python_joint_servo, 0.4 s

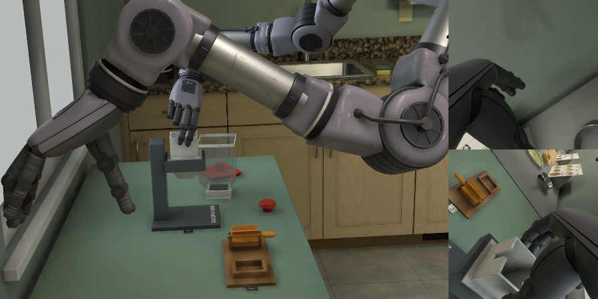R joints 25 39 60 76 -90 -116, 488 -496 221, 28 2 -96, -2 100 1, 66, tips 15 6 124, 24 87 126, 5 86 126, -12 41 61, -27 39 54. L joints 27 26 95 26 -84 2, 592 425 389, 0 0 -100, -100 0 0, 96, tips 15 12 123, 26 -105 124, 5 -106 125, -16 -106 122, -40 -102 103. Torso joints 733. Base. Camera 445 1163 660, -3 -96 -28, -100 4 -4
right.servo_j([0.428, 0.689, 1.039, 1.324, -1.569, -2.016])
right.gripper.move(0.066)
right.move_thumb(0.015, 0.006, 0.124)
right.move_index(0.024, 0.087, 0.126)
right.move_middle(0.005, 0.086, 0.126)
right.move_ring(-0.012, 0.041, 0.061)
right.move_little(-0.027, 0.039, 0.054)
left.servo_j([0.475, 0.459, 1.654, 0.454, -1.474, 0.038])
left.gripper.move(0.096)
left.move_thumb(0.015, 0.012, 0.123)
left.move_index(0.026, -0.105, 0.124)
left.move_middle(0.005, -0.106, 0.125)
left.move_ring(-0.016, -0.106, 0.122)
left.move_little(-0.040, -0.102, 0.103)
torso.move(0.733)
base.move(0.000, 0.000, 0.000)

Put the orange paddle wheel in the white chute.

right.servo_j([0.309, 0.773, 1.283, 1.424, -1.572, -1.848])
right.gripper.move(0.057)
right.move_thumb(0.015, 0.011, 0.124)
right.move_index(0.023, 0.082, 0.126)
right.move_middle(0.005, 0.081, 0.126)
right.move_ring(-0.012, 0.040, 0.066)
right.move_little(-0.027, 0.038, 0.060)
left.servo_j([0.474, 0.460, 1.654, 0.455, -1.474, 0.038])
